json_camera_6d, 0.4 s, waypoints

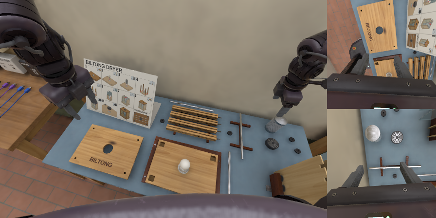R 497 -16 639, 19 57 80, -24 81 -53, 85. L -244 -3 458, 0 59 81, 51 -69 51, 59. Base. Head -4 54. Camera 742, 0 -58 -81
{"right": {"position": [0.497, -0.016, 0.639], "rotation": [0.952, 0.093, -0.290, -0.241, 0.813, -0.530], "gripper": 0.085}, "left": {"position": [-0.244, -0.003, 0.458], "rotation": [-0.859, -0.415, 0.300, 0.512, -0.694, 0.507], "gripper": 0.059}, "base": [0.000, 0.000, 0.000], "head": [-0.068, 0.942]}

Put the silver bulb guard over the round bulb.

{"right": {"position": [0.567, 0.015, 0.687], "rotation": [0.931, -0.327, -0.162, 0.186, 0.806, -0.562], "gripper": 0.085}, "left": {"position": [-0.243, -0.003, 0.458], "rotation": [-0.859, -0.415, 0.300, 0.512, -0.693, 0.507], "gripper": 0.059}, "base": [0.000, 0.000, 0.000], "head": [-0.068, 0.942]}
